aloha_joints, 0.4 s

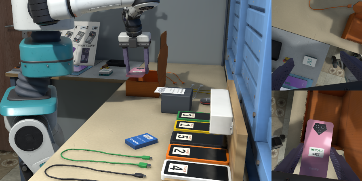R joints 99 17 -104 107 -93 65 27, 414 29 123, 14 19 -97, 90 -44 4, 72. L joints 135 60 -123 82 -70 100 -162, 466 427 309, 0 0 -100, 0 -100 0, 128. Torso joints 374. Base. Camera 69 -1336 441, 23 93 -28, 97 -24 0
[2.349, 1.040, -2.148, 1.436, -1.223, 1.737, -2.827, 1.00, 1.731, 0.295, -1.817, 1.862, -1.621, 1.140, 0.469, 0.57, 0.374, 0.000, 0.000, 0.000]

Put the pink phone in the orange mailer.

[2.352, 1.038, -2.146, 1.432, -1.221, 1.742, -2.828, 1.00, 1.700, 0.037, -1.802, 1.495, -1.553, 1.141, 0.353, 0.49, 0.372, 0.000, 0.000, 0.000]
